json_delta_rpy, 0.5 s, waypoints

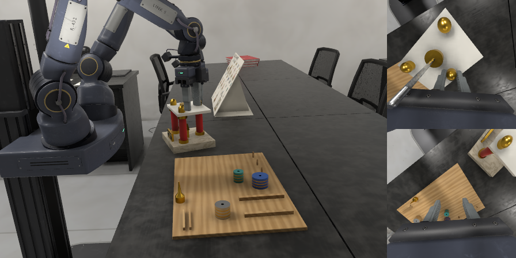R 443 -98 222, 0 0 -100, 46 89 0, 54. L 455 179 165, 1 0 -100, 50 87 0, 25. Base. Camera 481 -1149 483, -4 95 -31, 100 2 -6

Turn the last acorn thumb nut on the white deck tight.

{"right": {"position": {"x": 0.0, "y": -0.1, "z": 0.1}}, "left": {"position": {"x": 0.7, "y": -0.3, "z": -0.8}, "rotation": {"roll": 0.0, "pitch": 0.2, "yaw": 25.6}, "grip": 0.37}, "base": {"forward": 0.0, "left": -0.1, "turn_left": 0.0}}
